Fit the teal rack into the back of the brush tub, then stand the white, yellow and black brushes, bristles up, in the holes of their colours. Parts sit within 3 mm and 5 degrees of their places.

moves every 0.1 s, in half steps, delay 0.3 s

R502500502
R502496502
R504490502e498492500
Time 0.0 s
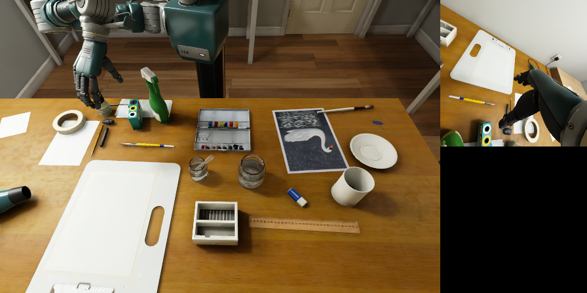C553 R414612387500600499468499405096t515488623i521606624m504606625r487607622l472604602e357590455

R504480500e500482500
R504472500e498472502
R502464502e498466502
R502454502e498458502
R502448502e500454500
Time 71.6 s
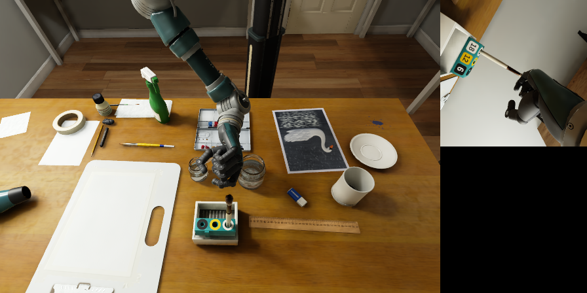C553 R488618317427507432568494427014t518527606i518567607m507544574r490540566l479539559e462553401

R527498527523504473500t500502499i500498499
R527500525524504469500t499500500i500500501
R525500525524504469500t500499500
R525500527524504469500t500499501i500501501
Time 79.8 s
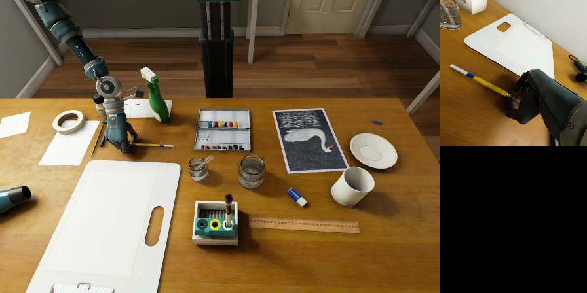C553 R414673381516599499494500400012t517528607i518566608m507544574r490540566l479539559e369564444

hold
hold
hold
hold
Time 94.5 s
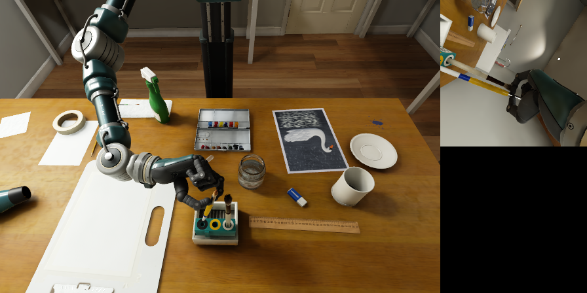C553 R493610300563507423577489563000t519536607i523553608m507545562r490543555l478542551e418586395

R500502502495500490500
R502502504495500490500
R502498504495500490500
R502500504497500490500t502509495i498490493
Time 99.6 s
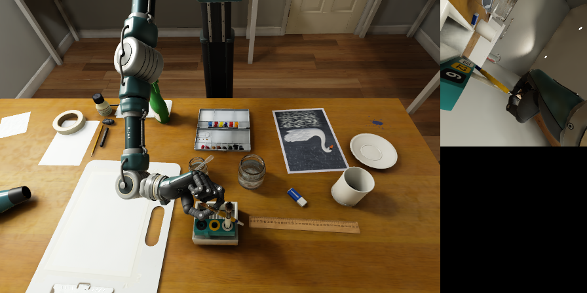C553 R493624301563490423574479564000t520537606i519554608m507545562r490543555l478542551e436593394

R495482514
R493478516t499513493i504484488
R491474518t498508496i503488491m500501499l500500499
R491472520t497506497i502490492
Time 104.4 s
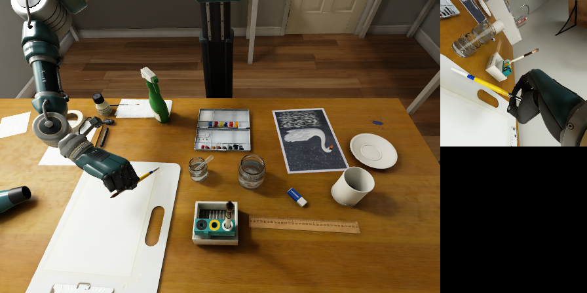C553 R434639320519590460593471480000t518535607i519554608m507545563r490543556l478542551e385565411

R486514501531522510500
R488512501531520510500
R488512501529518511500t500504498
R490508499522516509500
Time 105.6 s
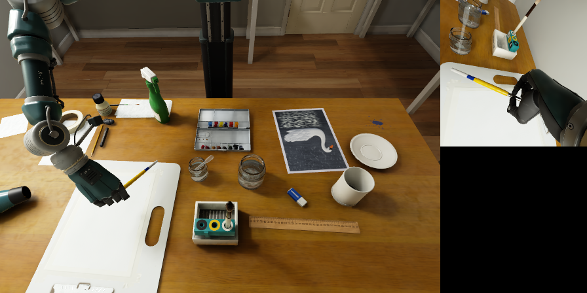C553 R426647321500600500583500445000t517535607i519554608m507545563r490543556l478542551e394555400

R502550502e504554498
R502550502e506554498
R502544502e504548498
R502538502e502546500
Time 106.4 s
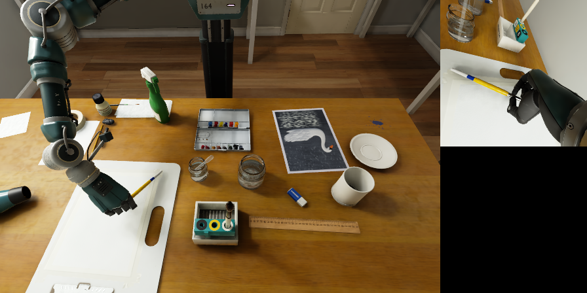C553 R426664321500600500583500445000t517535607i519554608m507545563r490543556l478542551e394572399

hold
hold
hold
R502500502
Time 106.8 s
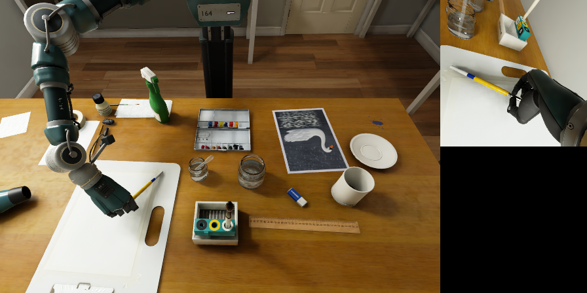C553 R426665321500600500583500445000t517535607i519554608m507545563r490543556l478542551e394574400

R502504502
R502508500
R502508502
R502508502
R502508502
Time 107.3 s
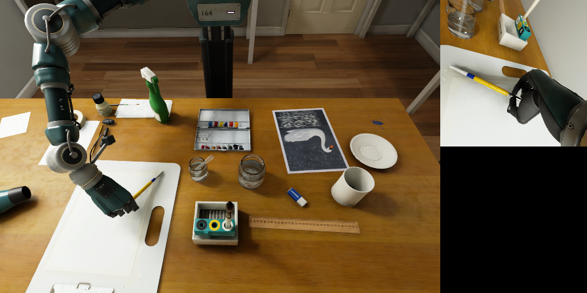C553 R427666321500600501583500445000t517535607i519554608m507545563r490543556l478542551e394575399

R502508502
R502508502
R502508502
R502508502
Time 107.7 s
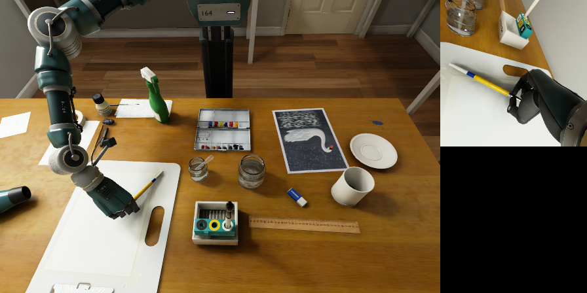C553 R427668321500600501583500445000t517535607i519554608m507545563r490543556l478542551e395576399

R502508504
R502508504
R502506502
R502506502
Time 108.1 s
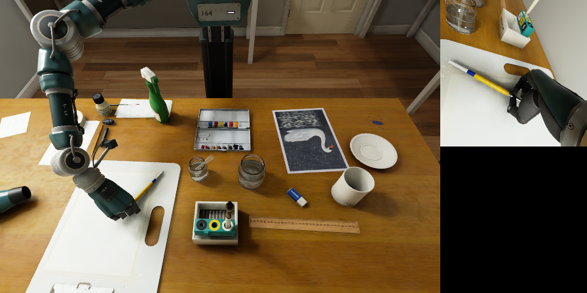C553 R426670321500600501583500445000t517535607i519554608m507545563r490543556l478542551e395578399

R502506502
R502506502
R502498502t501505498
hold
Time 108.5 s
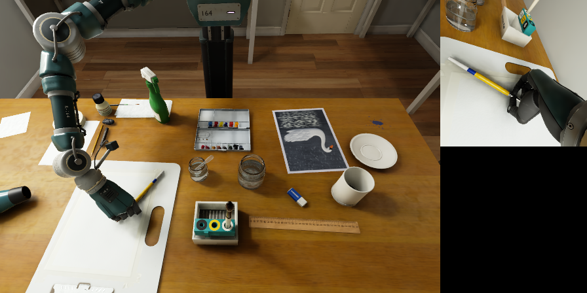C553 R427672321500600501583500445000t517535606i519554608m507545563r490543556l478542551e396579399

Rr500500499
hold
hold
hold
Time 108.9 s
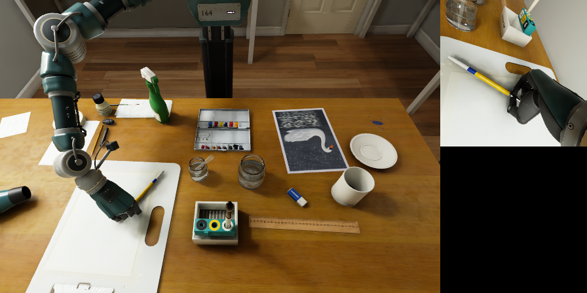C553 R427672321500600501583500445000t517535606i519554607m507545563r490543556l478542551e396579399

Rt501503499i501497498
Rt500501500i500499500
Rt500499500i500501500
R502498504t500498500i500502500
Rt500498500i500502500
Rt500497500i500503500
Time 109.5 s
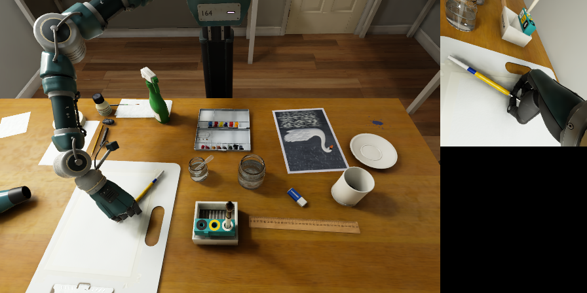C553 R427672321500600500583500445000t517534606i519554608m507545563r490543556l478542551e396579399

Rt500493501i499509500m500499503r500498502l500499502
Rt500495501m500499507r500499504l500499503
Rt500499500i499506500m500499507r500497504l501498506
Rm499500506r500499505l500499504
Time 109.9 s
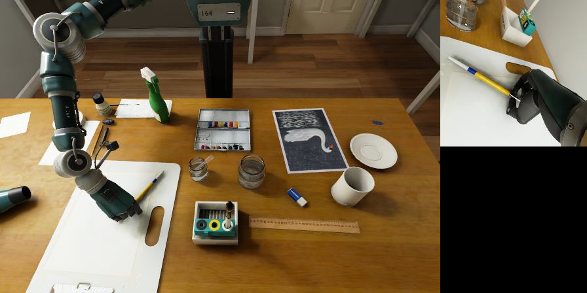C553 R427672321500600501583500445007t517530606i519559608m507545564r490543556l478542551e396579399

Rm499500504l500500503
Rm500500503r500500504l500500502
Rr500500502
R500496502m500500501r500500502l500500501
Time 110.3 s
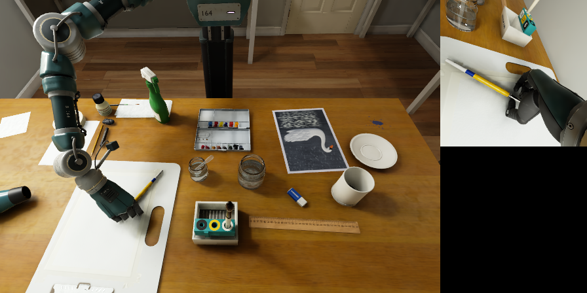C553 R427672321500600500583500445010t517529606i518565608m506544572r490541562l478540557e396579399

Rr500500502l500500501
R502496502
R502494502
R502488502l501499501
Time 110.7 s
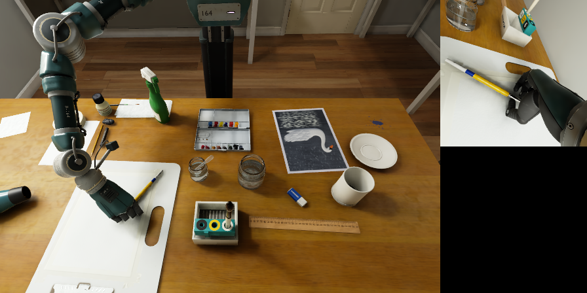C553 R426672321500600500583500445010t517529606i518565608m506543574r490540566l478540559e396578399

R502482502
R502476502
R502478504
R502486504
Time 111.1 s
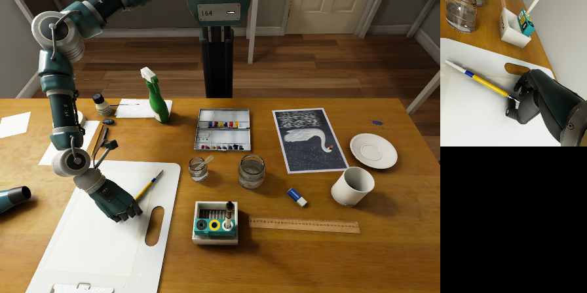C553 R426670321500600500583500445010t517529606i518565608m506543574r490540566l479539560e395577399

hold
hold
R510490497490496499500t500498500i500502500
R520482495480490499500
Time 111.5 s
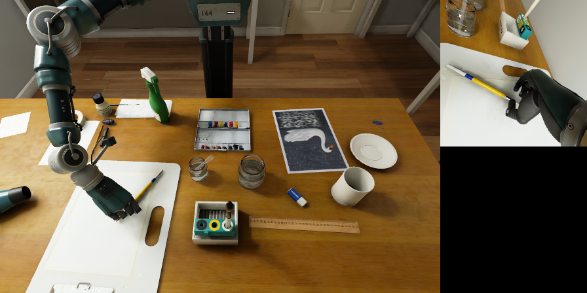C553 R427667321500600500583500445010t517529606i518565608m506543574r490540566l479539560e394575399

R528476499472484497500
R534472500470480496500
R534472502468480496500
R536470500466480496500
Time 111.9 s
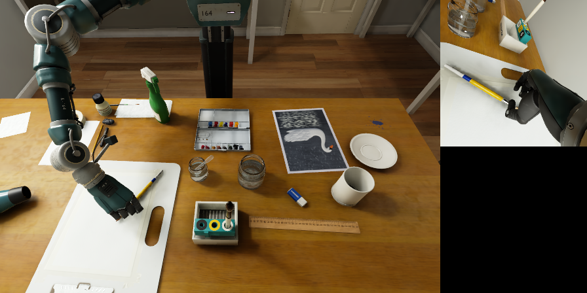C553 R430664319501599488587493451013t517527606i518567608m506543574r490540566l479539560e391575402

R538470502466478498500
R538470502466478498500
R538472502468480498500
R538472502468480498500
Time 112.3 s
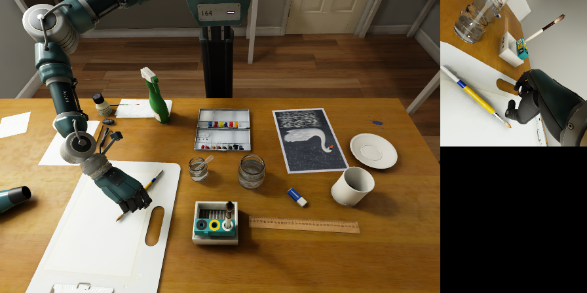C553 R438657318507592463593480470013t517527606i518567608m506543574r490540566l479539560e387578407

R540470502466480498500
R542468502466480500500
R544468500466480500500
R546466500466480500500
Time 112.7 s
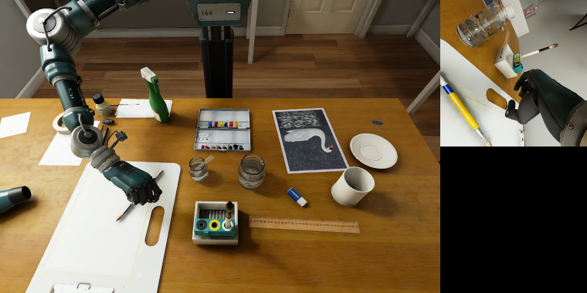C553 R445651317514583445596475487013t517527606i518567608m506543574r490540566l479539560e385583412

R546466500466480500500
R548464499464480500500
R550464499464482500500
R554460499464482502500
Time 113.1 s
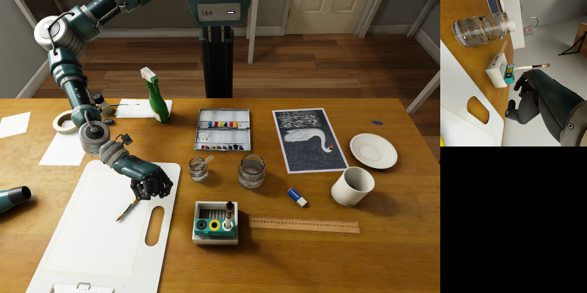C553 R455643316524565428596475510013t517527606i518567608m506543574r490540566l479539560e385589414

R558458497464484502500
R562456497464484500500
R564454499464484500500
R566450497464484500500
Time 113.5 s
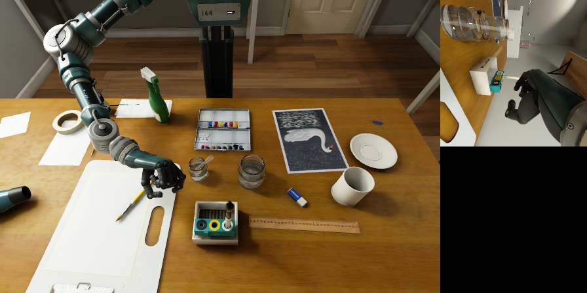C553 R465635315532547418595481525013t517527606i518567608m506543574r490540566l479539560e387595414

R572448496464486500500
R574448496464486500500
R572448496466488500500
R564454495470490500500
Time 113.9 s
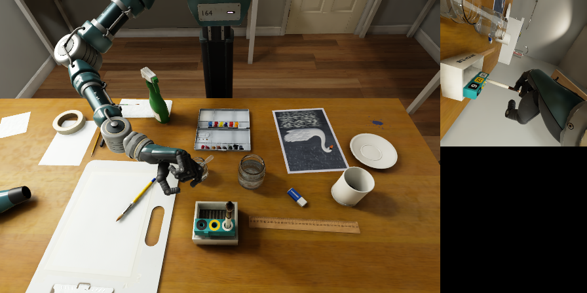C553 R479624313541525412591490540013t517527606i518567608m506543574r490540566l479539560e393601412

R550464495478494499500
R536476498486496499500
R520486499492498498500
hold
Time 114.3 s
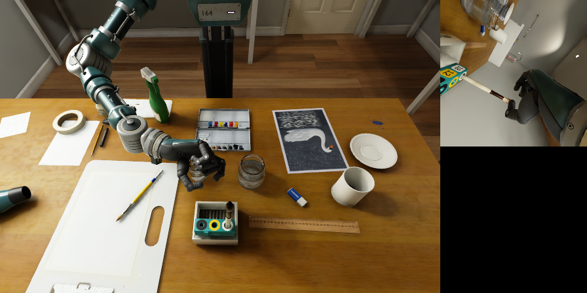C553 R493614312547505412588500547013t517527606i518567608m506543574r490540566l479539560e400605407

hold
hold
hold
hold
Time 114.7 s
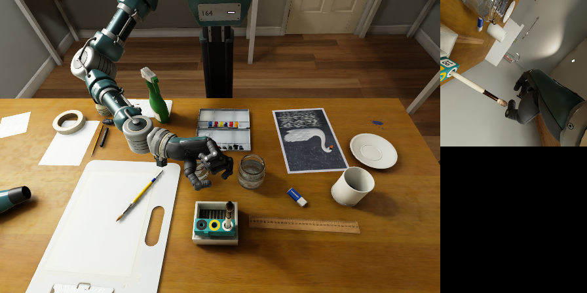C553 R495612311548503412588500548013t517527606i518567608m506543574r490540566l479539560e402606406

hold
R504506500
R506514496
R507524490
R509530485
R509532485500498500500
R509532485
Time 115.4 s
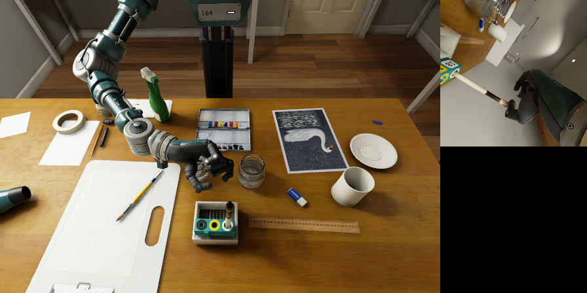C553 R495615310548503412588500548013t517527606i518567608m506543574r490540566l479539560e404607406

R507526490
R506518494
R504508498
hold
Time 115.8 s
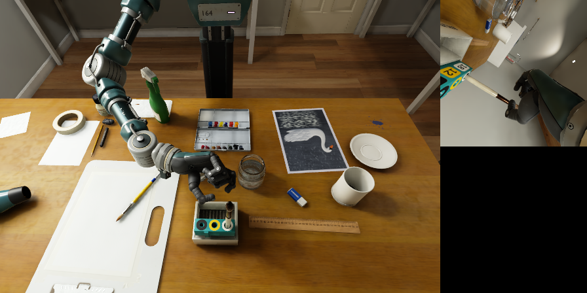C553 R497622307549503413587500549013t517527606i518567608m506543574r490540566l479539560e409611405

R502500502
hold
hold
R502498502
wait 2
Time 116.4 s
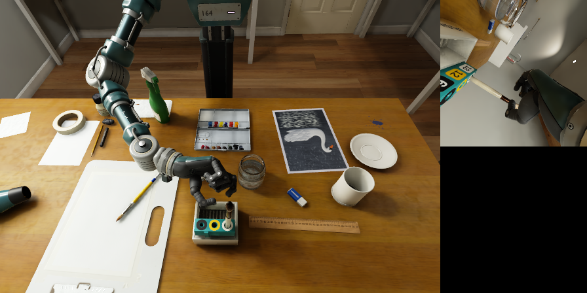C553 R497624306549503413587500549013t517527606i518567608m506543574r490540566l479539560e410612405

R504498498
R508498492502500500500
R513498485502500498500
R515500481502500498500
R515500477502500498500
R515498477502500498500
R513498479502500496500
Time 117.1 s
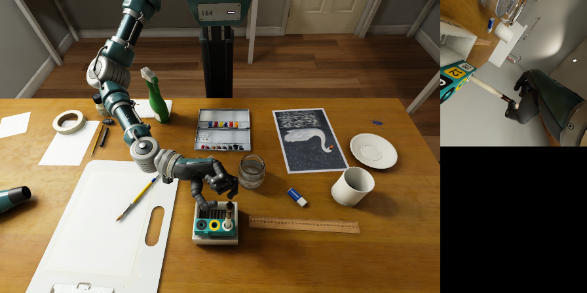C553 R498623303549504413587499549013t517527606i518567608m506543574r490540566l479539560e414611402

R513498481
R511498487502502498500
R508498492
hold
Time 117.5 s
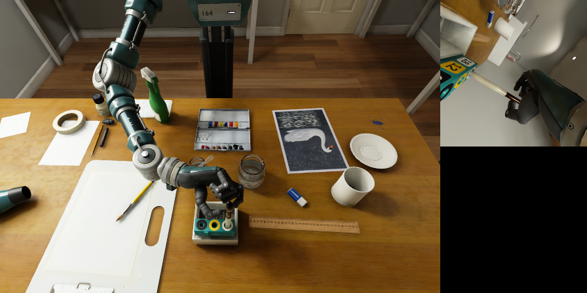C553 R501624298549504413587496549013t517527606i518567608m506543574r490540566l479539560e419611399

R502498500
hold
hold
Rt500503500i500497500
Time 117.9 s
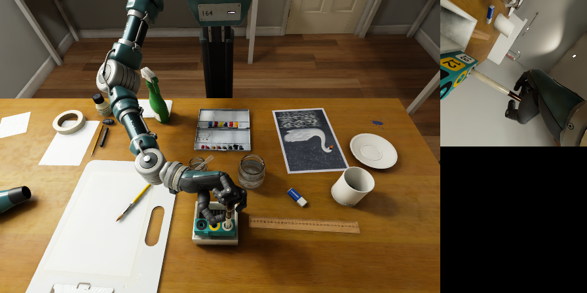C553 R502623296548504413587495548013t517527606i518567608m506543574r490540566l479539560e421611398

Rt500505500i500495500
Ri500495500
Ri500495500
Ri500495500
Rt500501500i501495500
Rt500502500i501495500
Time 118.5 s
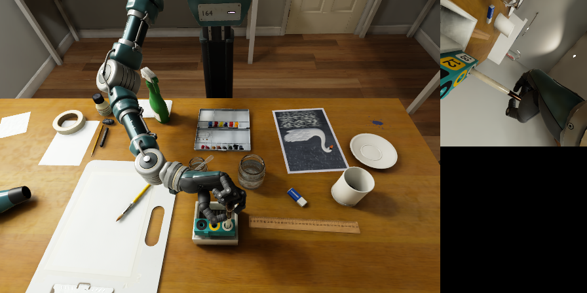C553 R502623296548504413587495548006t517532606i518562608m506543574r490540566l479539560e421611398

Rt500503500i501495500
Rt500501500i500499500
Rt500501499i500498498m500500499r500500499l500500499
Rt501503498i501497497m500500497r500500497l500500497
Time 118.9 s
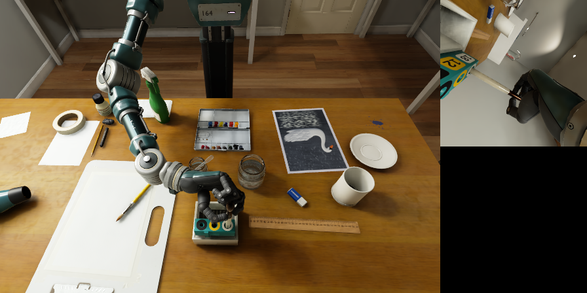C553 R502623296548504413587495548002t517533607i519557608m506543574r490540566l479539560e421611398

hold
Rt501504498i501496498m500500497r500500497l501500497
Ri500496499m500500497r500500497
Rt500503499m500500497l501501498
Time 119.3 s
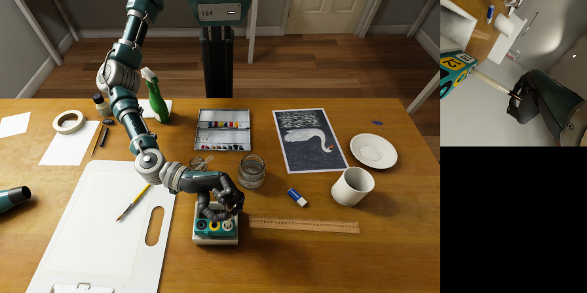C553 R502623296548504413587495548001t518534606i519556607m506543572r490540564l479539558e421611398

Rm500500497r500500497l500500498
R500498504m500500497l500500498
R500498506498500498500
R500496506496500498500m500501498r499501498l500501499
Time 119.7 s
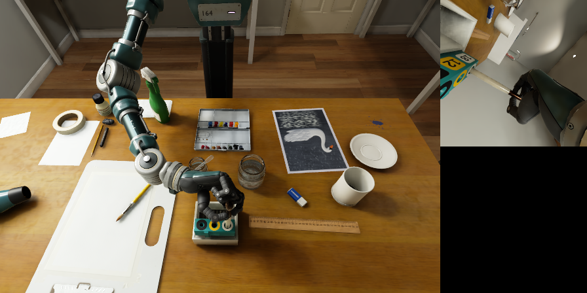C553 R502623296548504413587495548000t518535606i519556608m506544568r491540561l479540555e421611398

R500494506496500498500
R498494506496500498500
R498496508496500496500
R500498508496500496500m500500499r500502499l500501499
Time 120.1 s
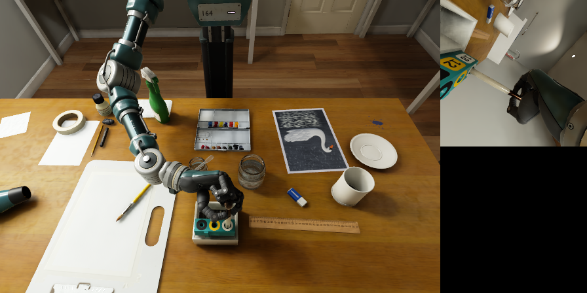C553 R502623297548502413587495548000t517535606i519556608m506544565r490541559l479540553e420612399

R500498508
R502500504
R502504502
R502504502
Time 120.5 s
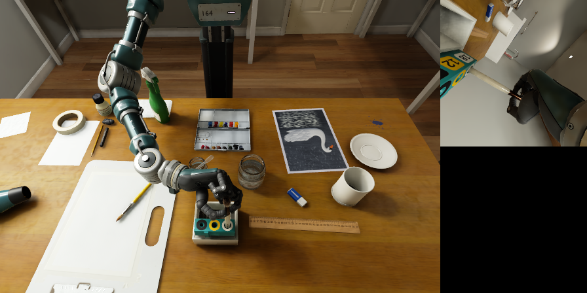C553 R501622298548499412587494548001t517535606i519556608m506545564r490542558l478541552e420613400

R502502504
hold
R502500502
hold
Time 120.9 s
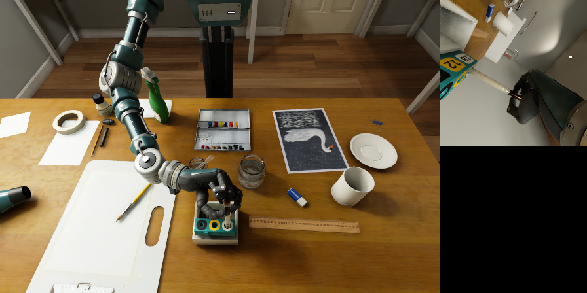C553 R501623298548499412587494548001t517535606i519556608m506544564r490543557l478541552e420614400

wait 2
Rt500502499i500498499
Rt501500500i500499500
Rt500499500i500501500
Rt500498500i500502500
Rt500497500i500502499
Rt500496501i500503500
Rt500492500i499509500m500499504r500500502l500499502
Rt500495500m500500506l500500503
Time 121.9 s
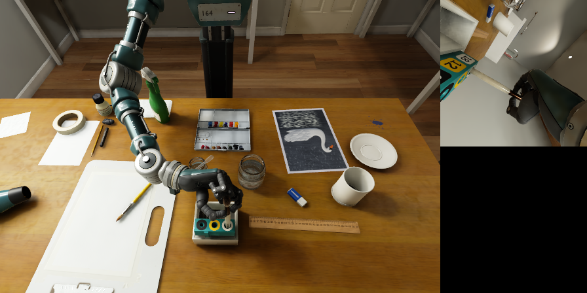C553 R501623298548499412587494548004t518532606i519558608m506544564r490543557l478541552e421614400

Rt500498500m500500506r500497504l500499504
Rm500500506r500498504
R500498504r500499502
R498498508r500500502l500500502
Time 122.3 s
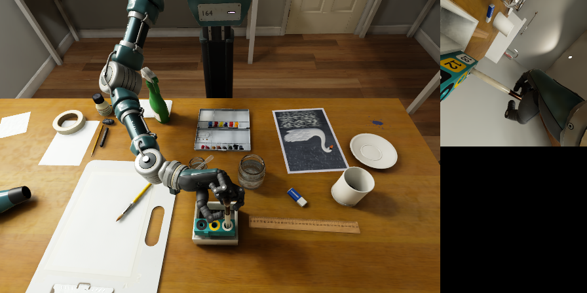C553 R501623298548499412587494548014t518526606i518566608m506544570r490542560l478541555e421614400

R495500512m500500501r500500502
R493500518
R489498523r500500502l501500501
R487498525r500500502
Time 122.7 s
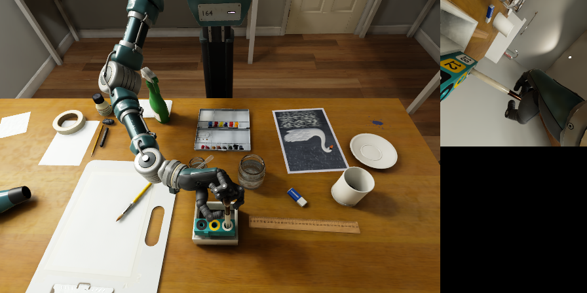C553 R500623299548499412587494548014t518527607i518567608m506544574r490540564l478540558e419614401

R489500525
R493500520l500499501
R497498514
hold
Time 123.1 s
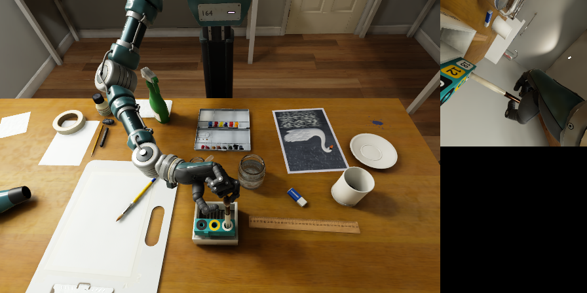C553 R497623304548499412587494548014t518527607i518567608m506544574r490540566l479540558e415615405

hold
R502498502
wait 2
R474512507510500501500t500502499i500498499l501500500
R447526513520502503500t500504498i500496498m500500498r500500498l501500498
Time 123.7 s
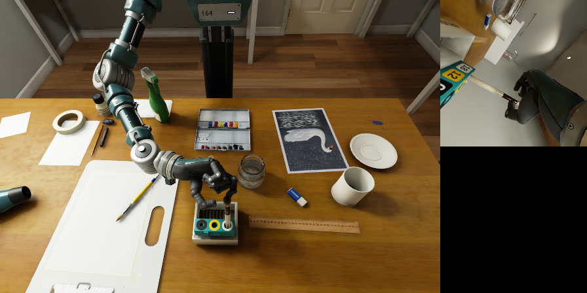C553 R497623305548499412587494548014t518527607i518567608m506544574r490540566l478539559e413615406

R421536516530504504500t500501499i500499499m500500501r500500501l501500500
R413542517536506506500t500500501i500501501m500500501r500500501l500500501
R411544517538508504500i500501501
R415542516538510504500
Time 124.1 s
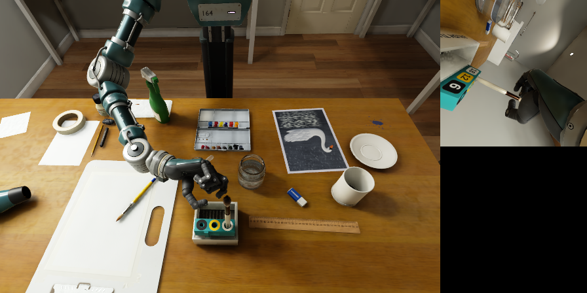C553 R487629307547511412588490546010t518529605i518564607m506544573r490540565l479539558e406612409

R421540514538510502500
R427536514536512502500
R433534514536514502500
R437530513536514502500
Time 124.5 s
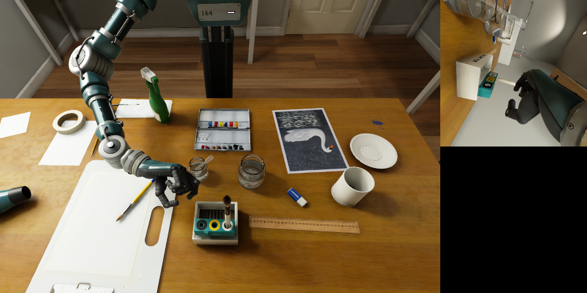C553 R468638310541536416591480536011t518528607i518566608m506544574r490540566l479539560e395606413

R442528511538514500500
R448526511536516500500
R452524510536518502500
R454522510534518504500
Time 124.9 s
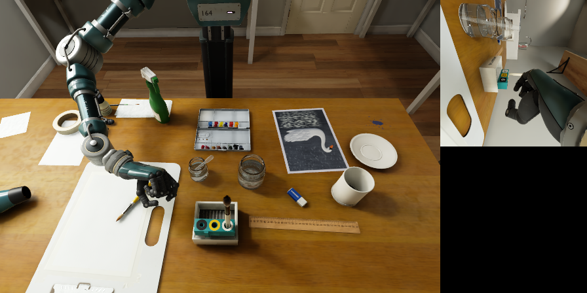C553 R454646313533557425594472520011t518528607i518566608m506544574r490540566l479539560e389599415

R458520508534518502500
R462520508534518502500
R466520508534518504500
R468518508534520504500
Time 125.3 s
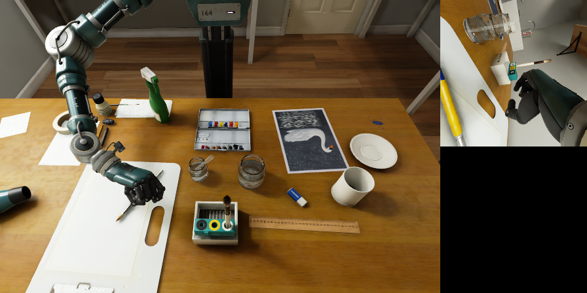C553 R444652316524575438595470500011t518528607i518566608m506544574r490540566l479539560e386593415

R470516508534520504500
R470516508534520506500
R474516505534520506500
R474518505534520506500
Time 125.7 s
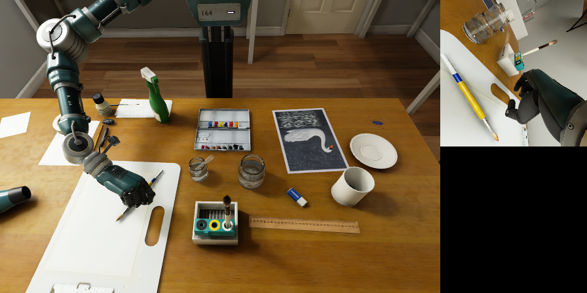C553 R437657318515589456594474480011t518528607i518566608m506544574r490540566l479539560e386587412

R476518505532520506500
R476518505532520508500
R480518503530518508500
R484518503524514507500
